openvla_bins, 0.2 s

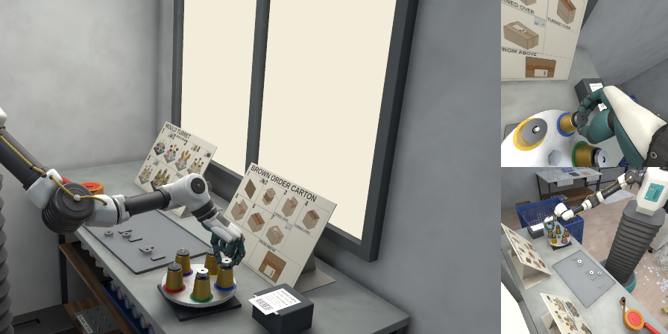R -66 251 1448, -7 95 31, 98 13 -15, 19, tips 11 30 124, 25 64 125, 7 64 125, -10 42 57, -21 41 52. Base. Camera 827, 7 -95 -31

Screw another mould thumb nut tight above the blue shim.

129 128 128 129 132 130 10 129 127 128 128 129 129 128 128 128 128 128 128 128 128 128 128 128 128
